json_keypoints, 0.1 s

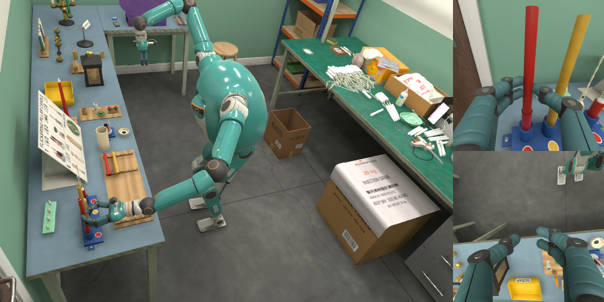R 359 -429 285, -8 -12 -99, 6 99 -12, 26, tips 0 -22 145, 12 21 146, -12 21 146. L 722 501 161, 98 -14 -12, -14 -99 0, 10, tips 0 13 145, 12 -14 146, -12 -14 146. Base. Camera 605 1335 1260, -33 -66 -67, -94 32 14
{"right": {"points": [368.3, -414.7, 404.0, 357.2, -451.5, 288.1, 359.9, -406.3, 282.4], "thumb": [0.0, -22.0, 145.3], "index": [11.5, 20.7, 146.3], "middle": [-11.5, 20.7, 146.3]}, "left": {"points": [604.5, 517.2, 176.2, 720.4, 486.0, 161.3, 724.5, 515.7, 161.2], "thumb": [0.0, 13.3, 144.9], "index": [11.5, -13.7, 146.3], "middle": [-11.5, -13.9, 146.3]}, "base": [0.0, 0.0, 0.000]}

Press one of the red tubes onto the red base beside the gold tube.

{"right": {"points": [368.7, -414.6, 403.7, 357.5, -451.6, 287.8, 360.2, -406.1, 282.1], "thumb": [0.0, -22.5, 145.1], "index": [11.5, 21.0, 146.3], "middle": [-11.5, 21.0, 146.3]}, "left": {"points": [604.6, 517.1, 165.1, 721.0, 490.9, 149.2, 723.8, 510.7, 149.1], "thumb": [0.0, -12.1, 131.2], "index": [11.5, 7.2, 137.1], "middle": [-11.5, 6.9, 137.2]}}
